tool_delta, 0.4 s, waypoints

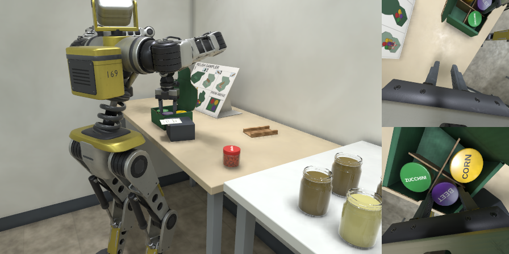R -114 378 1330, 0 100 0, 96 0 -28, 59. L -207 205 1594, 14 98 -15, -72 0 -69, 29. Base. Camera 1250, 0 32 95, 100 0 0

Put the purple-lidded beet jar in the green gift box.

R500500502500500500515 L500500500
